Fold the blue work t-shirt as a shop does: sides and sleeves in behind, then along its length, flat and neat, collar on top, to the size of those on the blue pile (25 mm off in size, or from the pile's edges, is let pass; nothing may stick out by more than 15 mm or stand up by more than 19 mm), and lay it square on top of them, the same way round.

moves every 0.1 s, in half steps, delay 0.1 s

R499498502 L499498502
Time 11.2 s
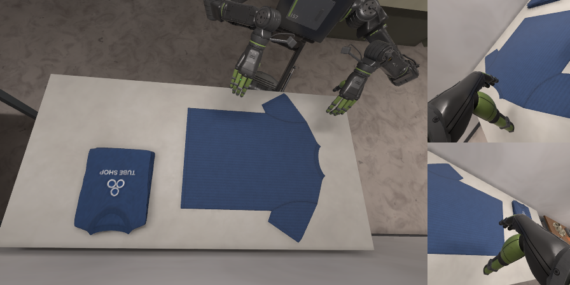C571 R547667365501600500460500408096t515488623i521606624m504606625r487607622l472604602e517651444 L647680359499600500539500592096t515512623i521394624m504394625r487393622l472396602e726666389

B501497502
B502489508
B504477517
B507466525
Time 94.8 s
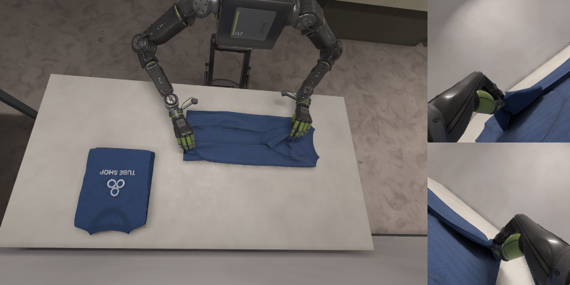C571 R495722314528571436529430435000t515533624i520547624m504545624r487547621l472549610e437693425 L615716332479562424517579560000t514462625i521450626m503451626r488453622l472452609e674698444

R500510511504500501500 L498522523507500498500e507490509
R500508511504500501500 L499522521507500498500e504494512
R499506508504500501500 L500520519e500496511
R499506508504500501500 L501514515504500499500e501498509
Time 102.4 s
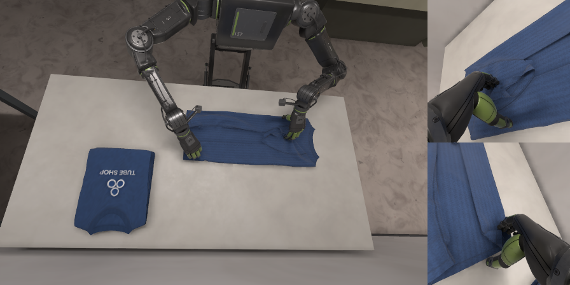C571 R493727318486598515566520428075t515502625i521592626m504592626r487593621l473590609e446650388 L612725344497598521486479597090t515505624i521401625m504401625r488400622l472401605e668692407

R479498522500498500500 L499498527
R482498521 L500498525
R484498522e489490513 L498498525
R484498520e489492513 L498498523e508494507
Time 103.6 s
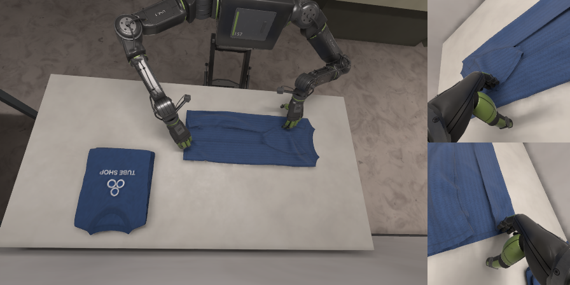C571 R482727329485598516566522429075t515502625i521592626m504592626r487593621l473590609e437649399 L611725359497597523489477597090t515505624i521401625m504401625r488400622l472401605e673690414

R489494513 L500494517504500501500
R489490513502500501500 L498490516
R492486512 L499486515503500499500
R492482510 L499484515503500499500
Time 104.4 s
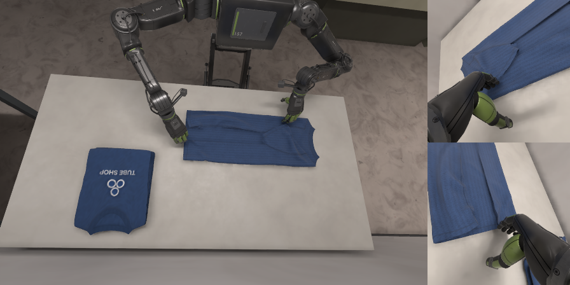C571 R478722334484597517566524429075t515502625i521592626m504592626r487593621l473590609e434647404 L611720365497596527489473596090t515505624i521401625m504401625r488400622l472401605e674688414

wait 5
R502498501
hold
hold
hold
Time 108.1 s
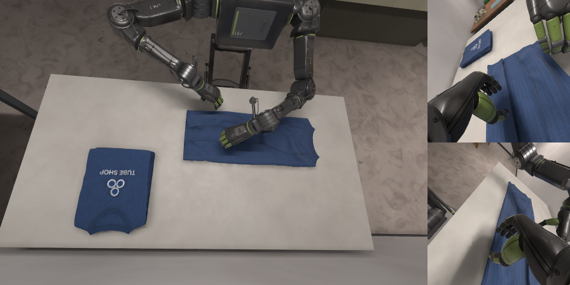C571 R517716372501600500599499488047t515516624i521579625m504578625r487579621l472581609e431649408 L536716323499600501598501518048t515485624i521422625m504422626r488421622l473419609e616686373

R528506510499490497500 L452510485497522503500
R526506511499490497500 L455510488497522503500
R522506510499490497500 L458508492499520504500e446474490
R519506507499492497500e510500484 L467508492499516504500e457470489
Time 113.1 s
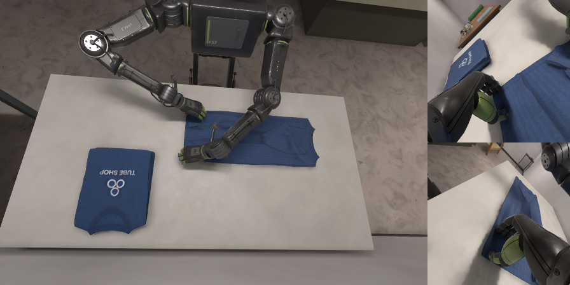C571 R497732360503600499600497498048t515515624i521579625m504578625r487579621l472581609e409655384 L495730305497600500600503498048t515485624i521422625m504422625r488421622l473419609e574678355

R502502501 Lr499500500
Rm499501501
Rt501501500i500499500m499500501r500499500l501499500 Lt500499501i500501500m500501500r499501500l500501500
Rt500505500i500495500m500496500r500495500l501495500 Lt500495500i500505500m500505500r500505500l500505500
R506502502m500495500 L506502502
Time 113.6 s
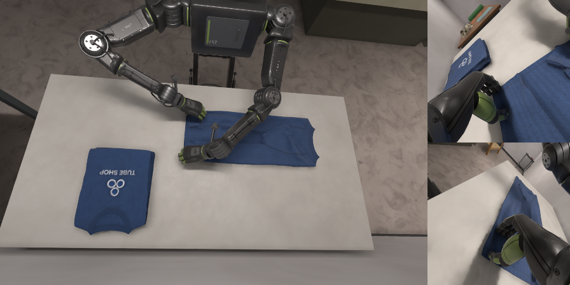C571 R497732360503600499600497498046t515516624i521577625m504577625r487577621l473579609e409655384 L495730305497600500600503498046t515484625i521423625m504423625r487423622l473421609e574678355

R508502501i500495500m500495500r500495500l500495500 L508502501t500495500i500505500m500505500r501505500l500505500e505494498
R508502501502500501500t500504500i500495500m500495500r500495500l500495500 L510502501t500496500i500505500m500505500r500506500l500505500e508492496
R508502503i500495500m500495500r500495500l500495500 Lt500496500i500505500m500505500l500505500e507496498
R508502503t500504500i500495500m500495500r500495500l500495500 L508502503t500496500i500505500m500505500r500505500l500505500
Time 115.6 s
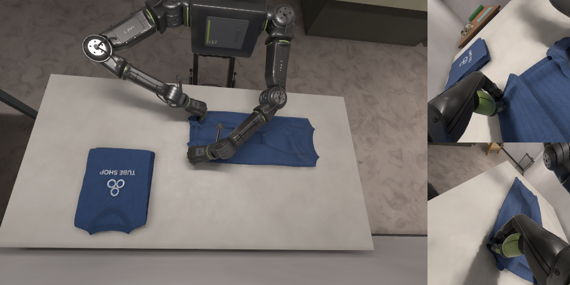C571 R502732360503600500600497498002t515534626i522550625m504551626r487548622l472549609e412655380 L500730305497600500600503498005t515467625i521447626m504448626r487452622l472451609e579677354

Rt503528489i498486494m501493496 Lt503472490
hold
Rr500499499 Lt502472490i497515494m501509496
Ri495491496 L503504503
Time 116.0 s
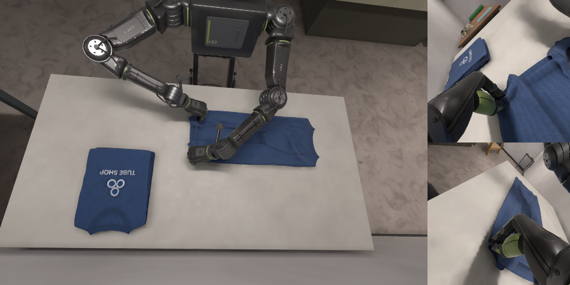C571 R502732360503600500600497498000t513534625i524546624m504551625r487548622l472549609e412655380 L501730305497600500600503498003t516466626i524449626m505447627r487452622l472451609e579677354

R501496503 L503498503m500509496
R501486503499500502500 L505490504
R504476501t505527490i498488495 L506480502499500502500t502471489
R506470502499500504500 L506470502501500504500i495514494m501510495
R508464503501500504500 L508462503501500504500
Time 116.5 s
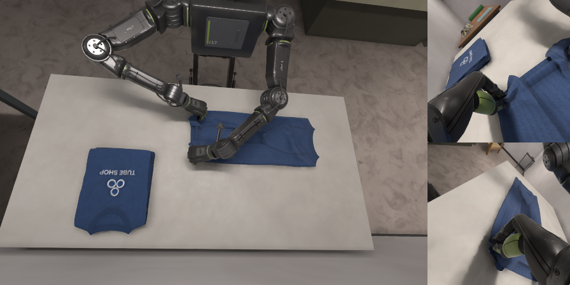C571 R503728360501600499600499498000t512535625i521548625m504551625r487548622l472549609e412653380 L501727305496600500600504498003t515466626i525450626m503447627r487452622l472451609e581676354

R510460501500500506500 L509458503500500506500
R514456503501500509500e514470486 L512456502500500506500
R516454503501500509500e517466483 L517456500499500508500
R518456502499500508500e517466483 L519454500499500508500
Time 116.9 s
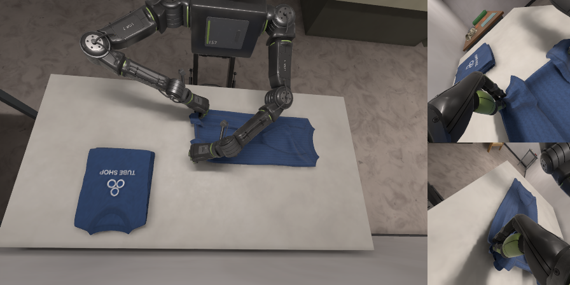C571 R505720360497600500600503498000t512535625i520548625m504551625r487548622l472549609e414647377 L503719305492600500600508498003t515466626i525449626m504447627r487452622l472451609e586674353

R520456503499500508500 L523456502500500506500
R518460502501500509500 L521460501500500506500
R516466502502500507500 L516468502500500506500
R511478500 L512478502
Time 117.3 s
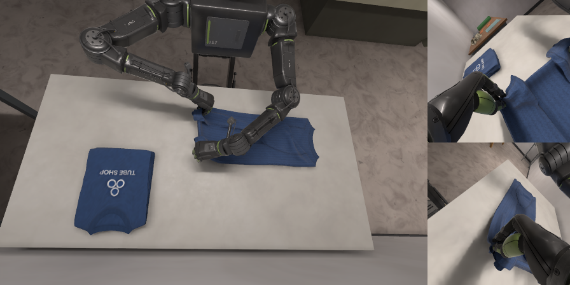C571 R508711360491600500600509498000t512535625i520548625m504551625r487548622l472549609e419641374 L507710305487599500599513498003t515466626i525449626m504447627r487452622l472451609e592672353

R504492501499500502500
R501498503
L499498502
hold
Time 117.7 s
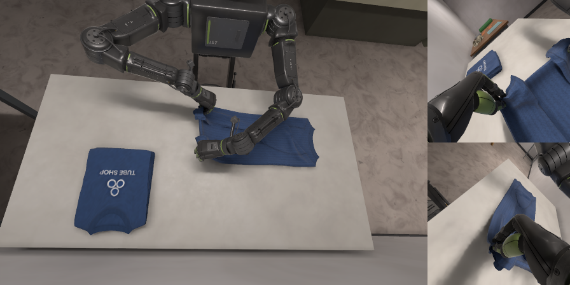C571 R509709360489599500599511498000t512535625i520548625m504551625r487548622l472549609e419640373 L508709305486599500599514498003t515466626i525449626m504447627r487452622l472451609e593672353

hold
hold
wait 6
R508484503499500502500 L508484503501500503500
R516470503499500504500 L516470502501500504500e516484497
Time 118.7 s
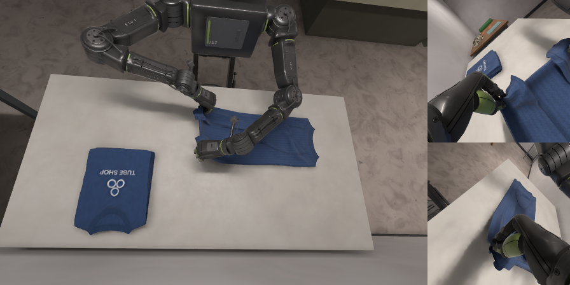C571 R509709360489599500599511498000t512535625i520548625m504551625r487548622l472549609e420640373 L508708305486599500599514498003t515466626i525449626m504447627r487452622l472451609e593672353

R522462504500500506500 L523462500500500506500e522484499
R527458503501500509500 L527458501500500506500
R532454501499500510500 L532454501499500508500
R534454501499500510500 L534452501499500508500
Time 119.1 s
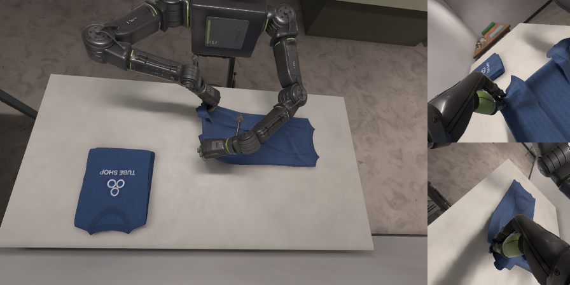C571 R513701360484599500599516498000t512535625i520548625m504551625r487548622l472549609e426633369 L512700305482598500598518498003t515466626i525449626m504447627r487452622l472451609e599669354

R537452503501500509500 L538452501501500509500
R539454503501500509500e551458482 L539454499501500509500
R542456502500502511500 L542456500501502509500
R544460501500502513500 L544456501500500511500
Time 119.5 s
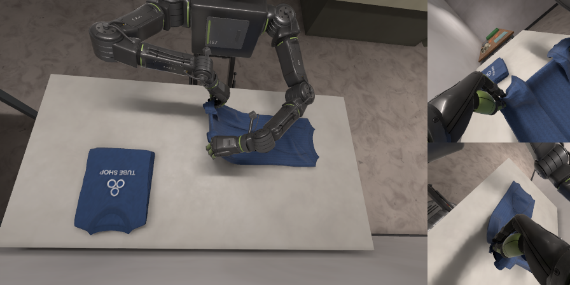C571 R521691360477597500597523498000t512535625i520548625m504551625r487548622l472549609e438624365 L520690304475597501597525498003t515466626i525449626m504447627r487452622l472451609e606667355

R548462502500500513500 L546460501499500510500
R548466502500500513500 L546464501499500510500
R544470503499500510500 L544468501500500511500
R541474504499500508500 L542472500501500509500
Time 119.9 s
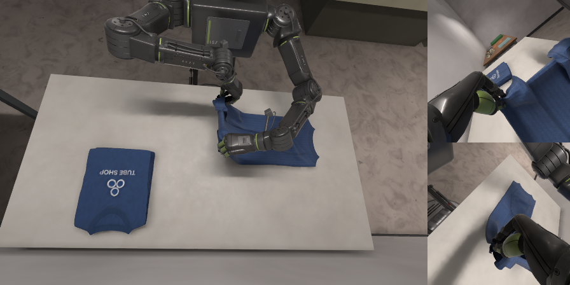C571 R531683360468595501595532498000t512535625i520548625m504551625r487548622l472549609e452618362 L530682304467594500594533498003t515466626i525449626m504447627r487452622l472451609e613667358

R535478502499500508500 L536478500500500506500e523492508
R529482502500500506500 L527482501500500506500
R516490503 L516488502
hold
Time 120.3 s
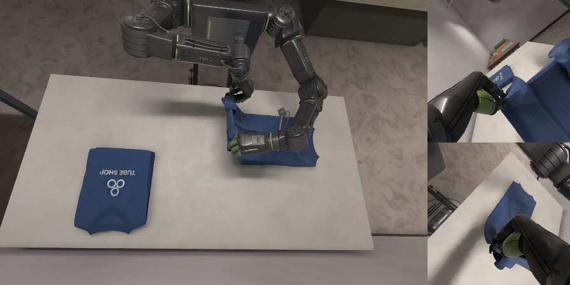C571 R539679360463593501593537498000t512535625i520548625m504551625r487548622l472549609e460615361 L538678304462592501592538498003t515466626i525449626m504447627r487452622l472451609e617666359

hold
R496498501 L495498502
hold
hold
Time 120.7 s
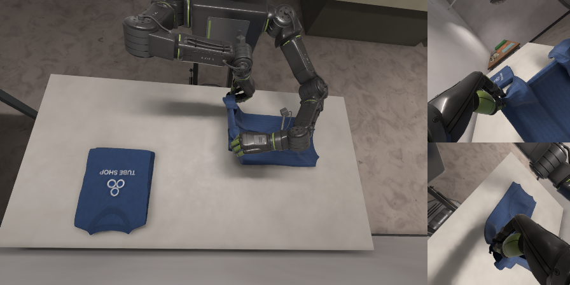C571 R539679360463593501593537498000t512535625i520548625m504551625r487548622l472549609e460615361 L538678304462593501593538498003t515466626i525449626m504447627r487452622l472451609e617666359

hold
L495498502
L495498502
R497498503499500502500
Re501494503
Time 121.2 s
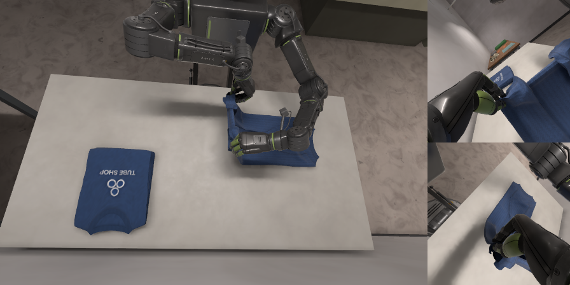C571 R539679360463593501593537498000t512535625i520548625m504551625r487548622l472549609e460615361 L537678304462593501593538498003t515466626i525449626m504447627r487452622l472451609e617666359

R497498501500500500500
hold
hold
hold
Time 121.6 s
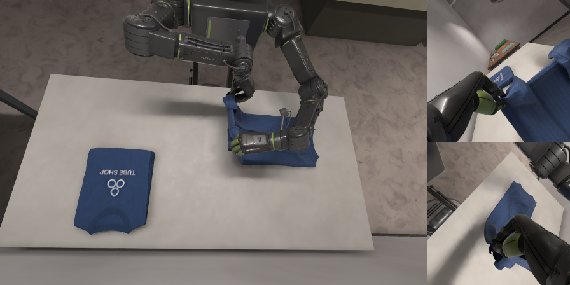C571 R539679359462593501593538498000t512535625i520548625m504551625r487548622l472549609e460615361 L537678304462593501593538498003t515466626i525449626m504447627r487452622l472451609e617666359

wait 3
B500502500
B500508500
B500518500
B500529500
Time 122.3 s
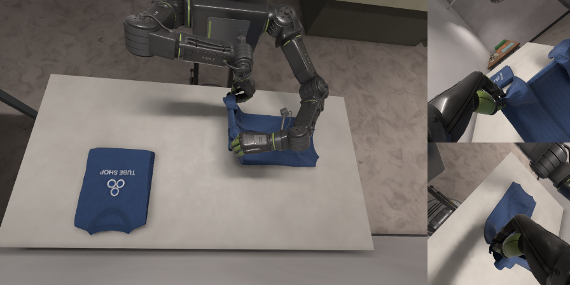C571 R541679359463593501593537498000t512535625i520548625m504551625r487548622l472549609e464615361 L540678304463593501593537498003t515466626i525449626m504447627r487452622l472451609e621666359

B500539500
B500547500
B500552500
B500556500
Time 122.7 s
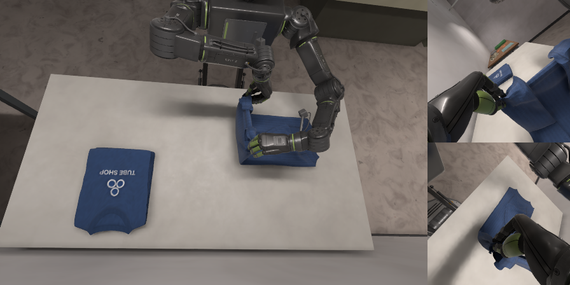C571 R562679359462593501593538498000t512535625i520548625m504551625r487548622l472549609e484615361 L561678303462593501593538498003t515466626i525449626m504447627r487452622l472451609e640666359

B500557500
B500556500
B500553501
B500548501
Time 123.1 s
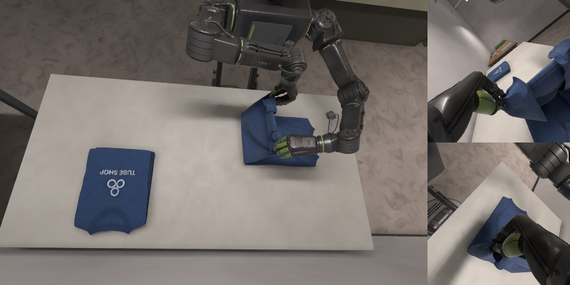C571 R587679359462593501593538498000t512535625i520548625m504551625r487548622l472549609e508615360 L586678303462592501592538498003t515466626i525449626m504447627r487452622l472451609e665666358

B500541500
B500532500
B500522500
B500512500
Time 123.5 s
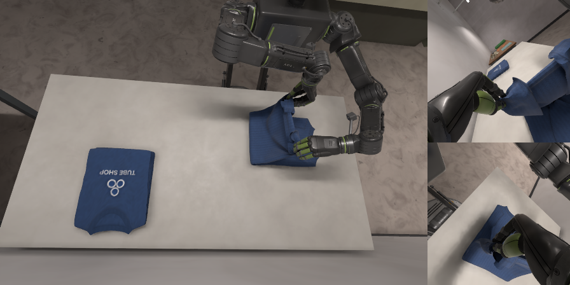C571 R602679358462593501592538498000t512535625i520548625m504551625r487548622l472549609e523615360 L601678303462592501592538498003t515466626i525449626m504447627r487452622l472451609e680666358

hold
hold
hold
R503498503
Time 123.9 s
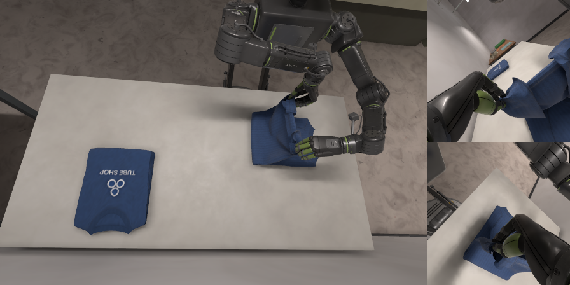C571 R602679358463593501593537498000t512535625i520548625m504551625r487548622l472549609e524615360 L600678303462593501593538498003t515466626i525449626m504447627r487452622l472451609e680666358

hold
hold
hold
hold
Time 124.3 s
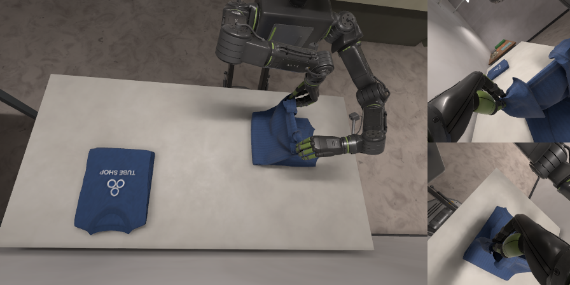C571 R603679358462593501593538498000t512535625i520548625m504551625r487548622l472549609e524615360 L602678303462593501592538498003t515466626i525449626m504447627r487452622l472451609e681666358

hold
hold
R508506503499500502500 L508506503499500502500
R516516502500500506500 L516516502500500506500
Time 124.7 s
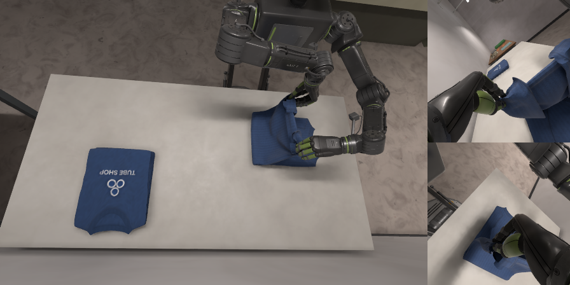C571 R603679358462592501592538498000t512535625i520548625m504551625r487548622l472549609e525615360 L602678303462592501592538498003t515466626i525449626m504447627r487452622l472451609e681667359

R523522502499500508500 L523522502501500509500
R525526500499500508500 L525524500500500511500
R525530502501500509500 L527530501499500510500
R527532503500500511500 L529534502499500510500
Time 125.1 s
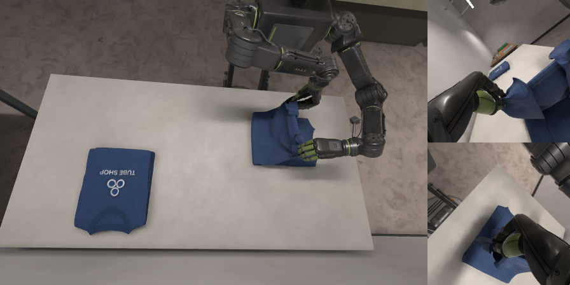C571 R608685358455590501590545498000t512535625i520548625m504551625r487548622l472549609e535617358 L607684302455589501589545498003t515466626i525449626m504447627r487452622l472451609e685673362

R527534501499500510500 L528536504500500513500
R527538501499500510500 L528538504502500513500
R527540501500500513500e553542489 L527540501500500513500
R529540502500500513500e551556486 L527540501500500513500
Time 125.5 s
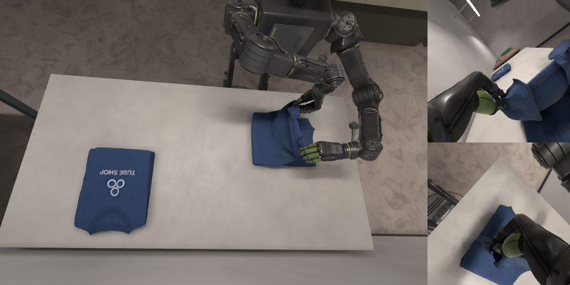C571 R615694358447585501585553498000t512535625i520548625m504551625r487548622l472549609e547622356 L614693302446584501584554498003t515466626i525449626m504447627r487452622l472451609e687680366

R527540501499500510500e548556489 L525542502500500513500
R525540502499500510500e546552495 L525542502500500513500
R522540504500500511500e543552498 L522542504500500513500
R520538503500500511500e542556500 L520538503500500513500
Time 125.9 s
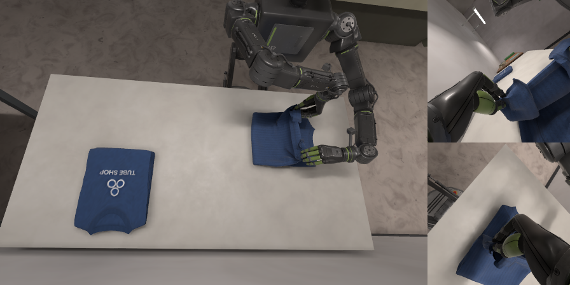C571 R620703358440580502580560498000t512535625i520548625m504551625r487548622l472549609e557634355 L619703302438578501578562498002t515466626i525449626m504447627r487452622l472451609e687686370

R519536500499500510500e537554503 L518536502500500511500
R518534502499498508500e538552505 L516534502501500509500
R514528503499498508500e532542507 L514528503499500508500
R509524503498500506500e525530507 L509524503500500506500
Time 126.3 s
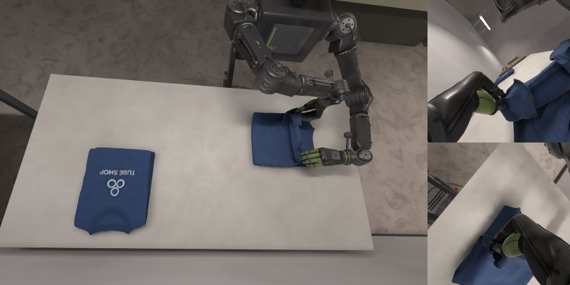C571 R624711358434575501575566499000t512535625i520548625m504551625r487548622l472549609e564645355 L623710302432573501573568499002t515465626i525449626m504447627r487452622l472451609e686690371

R503514503e516518503 L503514503
R499502502
hold
R497498501500500500500 L499498504500500500500
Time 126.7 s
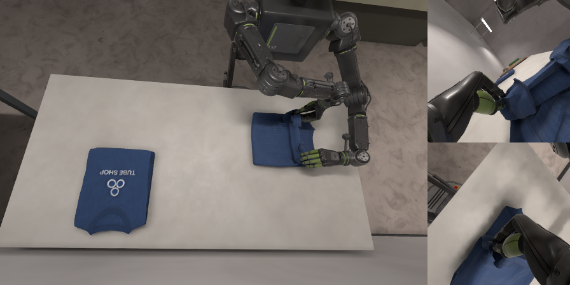C571 R625713358433575501575567498000t512535625i520548625m504551625r487548622l472549609e566647356 L624712302431572501572569499002t515465626i525449626m504447627r487452622l472451609e685690371

hold
L499496502
hold
hold
hold
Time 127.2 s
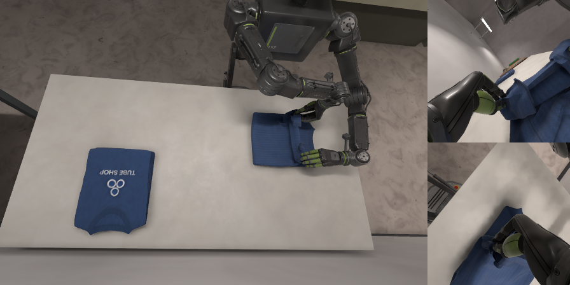C571 R625713358433574501574567498000t512535625i520548625m504551625r487548622l472549609e566647356 L624712302431572502572569499002t515465626i525449626m504447627r487452622l472451609e685690371

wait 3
R497498503 L497498501 B500501500
R493498502 L493498502 B500502500
R491498501 L490498503 B500504500
R487498502 L487498502 B500506500
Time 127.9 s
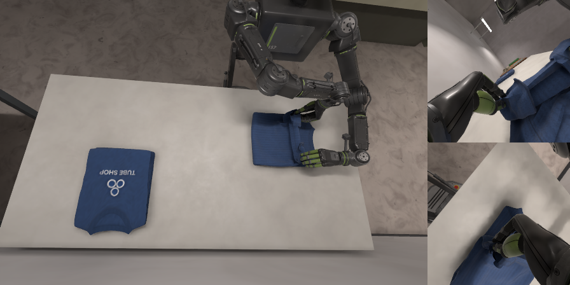C571 R625713358433574501574567498000t512535625i520548625m504551625r487548622l472549609e566647355 L624712302431572502572569499002t515465626i525449626m504447627r487452622l472451609e685690371

R484498503 L484496503 B500507500
R482498502 L482496502 B500508500
R478498503 L480498503 B500510500
R475498504 L475498504 B500512500
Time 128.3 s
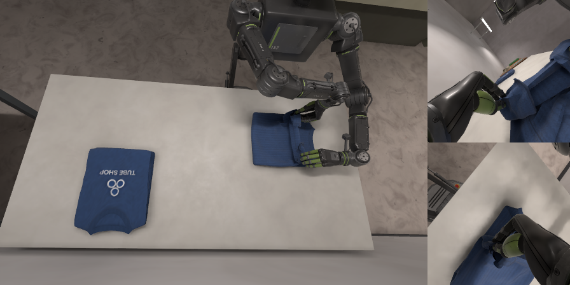C571 R625713358433574501574567498000t512535625i520548625m504551625r487548622l472549609e566647354 L624712302431572502572569499002t515465626i525449626m504447627r487452622l472451609e688691371

R476498502 L473498503 B500512500
R474498501 L474498501 B500513500
R470498502 L470496502 B500514500
R467498503 L467496503 B500515499
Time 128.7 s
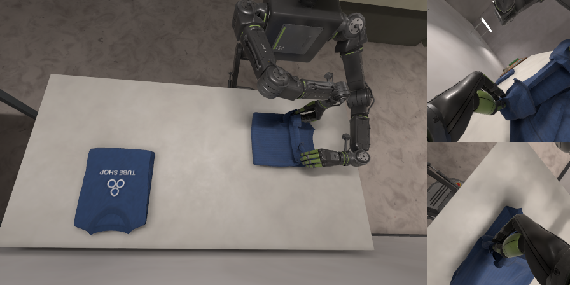C571 R625713358433575501574567498000t512535625i520548625m504551625r487548622l472549609e566646352 L624712302431572501572569499002t515465626i525449626m504447627r487452622l472451609e691692370

R467498503 L469498504e494504494 B500516499
R468498501e472494494 L468498501e494502494 B500516500
R468496501 L468496501 B500516500
R465496503 L465496503 B500516500
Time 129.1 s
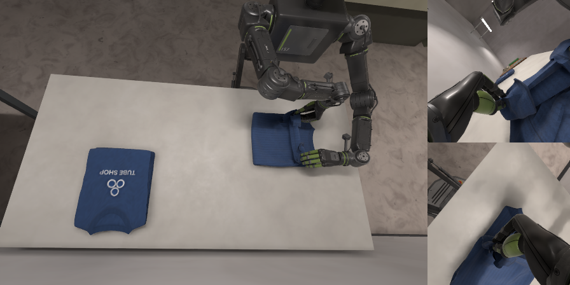C571 R625713358433575501574567498000t512535625i520548625m504551625r487548622l472549609e566645351 L624712302431572502572569498002t515465626i525449626m504447627r487452622l472451609e697693369

R465498503 L467498503 B500516500
R467498503 L467498503 B500516500
R467498503 L467498503 B500516500
R470498502 L470498502 B500515499
